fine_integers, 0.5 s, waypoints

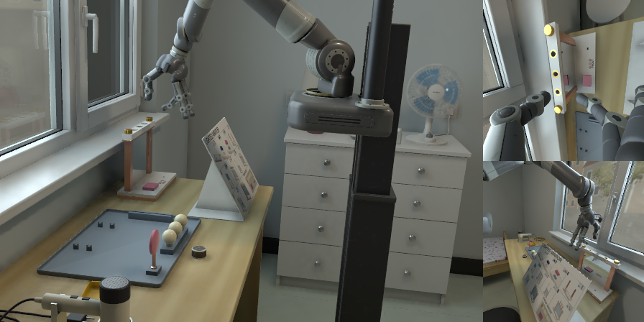R 649 -254 342, 41 -7 -91, -90 13 -41, 47, tips 0 -36 176, 30 125 157, 0 34 178, -30 125 157. Base. Camera 86 1724 653, 12 -96 -25, -99 -14 5
64867,-25371,34202,-18477,21460,-4760,4681,0,-3609,17605,3034,12451,15696,0,3402,17835,-3035,12451,15683,0,0,0

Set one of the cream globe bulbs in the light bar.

56502,-8242,34768,-20659,21551,-2898,4700,0,-3622,17599,3034,12404,15747,0,3412,17829,-3034,12384,15694,-6,1,0
